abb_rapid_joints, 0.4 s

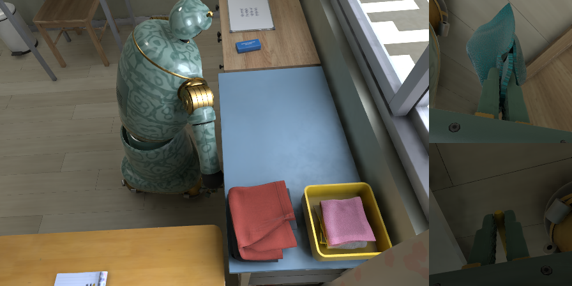R joints 19 46 -73 85 6 -44 26, 199 -301 190, 5 -1 -100, -93 37 -5, 12. L joints 14 53 -51 128 37 -82 4, 308 220 364, 7 -9 -99, 99 14 6, 5. Torso joints 4. Base. Camera 24 -960 1695, 17 53 -83, 92 -39 -6
T_ROB_R: MoveAbsJ [18.6,46.4,-73.4,85.2,5.8,-43.9,25.9], vmax, fine, tool0;
T_ROB_R: g_MoveTo 11.9;
T_ROB_L: MoveAbsJ [14.3,52.5,-50.8,127.7,37.2,-81.5,4.1], vmax, fine, tool0;
T_ROB_L: g_MoveTo 5.4;
Set_torso [3.7];
Set_base [0.0,0.0,0.0];

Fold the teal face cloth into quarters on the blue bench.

T_ROB_R: MoveAbsJ [18.5,46.4,-73.3,85.2,5.6,-43.8,26.0], vmax, fine, tool0;
T_ROB_R: g_MoveTo 0.0;
T_ROB_L: MoveAbsJ [14.3,52.5,-50.8,127.8,37.2,-81.5,4.1], vmax, fine, tool0;
T_ROB_L: g_MoveTo 3.1;
Set_base [-32.4,-41.0,-11.6];
